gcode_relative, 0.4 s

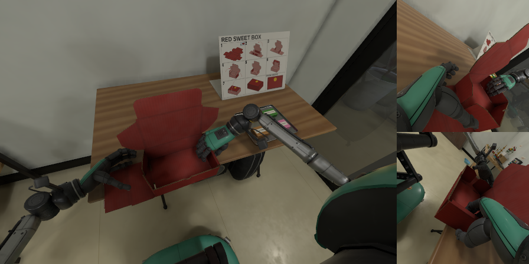R 414 -200 729, 1 13 -99, -2 99 13, 28, tips 15 31 123, 21 73 125, 4 75 124, -13 73 121, -27 78 109. L 432 77 760, -25 -95 -17, -97 24 6, 96, tips 15 13 122, 21 -123 112, 4 -120 116, -13 -117 116, -28 -97 106. Base. Head -20 41. Camera 153 -28 1246, 58 -25 -77, -33 -94 6

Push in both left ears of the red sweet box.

T1 G91 G1 X-0.2 Y7.7 Z0.1 A-4.4 B0.3 C-0.4 S55.0
T1 M100 (thumb) -0.1 -7.0 0.3
T1 M100 (index) 0.0 1.6 -0.1
T1 M100 (middle) 0.0 -0.3 0.1
T1 M100 (ring) 0.0 2.6 0.1
T1 M100 (little) 0.0 1.6 0.2
T2 G91 G1 X-8.8 Y0.0 Z-1.3 A6.0 B-2.0 C6.2 S96.0
T2 M100 (thumb) 0.0 -1.7 0.3
T2 M100 (little) -0.2 -0.1 -0.2
